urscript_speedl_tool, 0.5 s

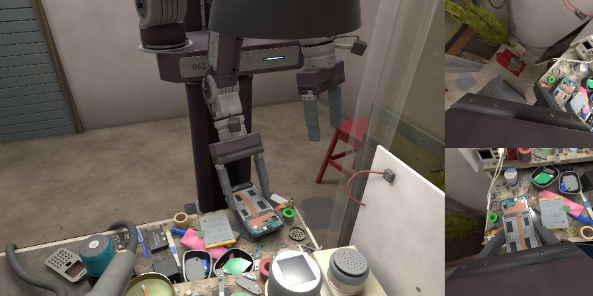R 44 462 509, 22 85 -47, -93 3 -38, 77. L 226 336 599, 17 97 -18, -75 0 -66, 78. Camera 504, -2 53 85, 100 4 0

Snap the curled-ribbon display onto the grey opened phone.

speedl(in_tool([0.014, 0.014, 0.007, 0.00, 0.00, 0.00]), a=5) # right
rq_move(102) # right
speedl(in_tool([0.000, 0.000, 0.000, 0.00, 0.00, 0.00]), a=5) # left
rq_move(74) # left
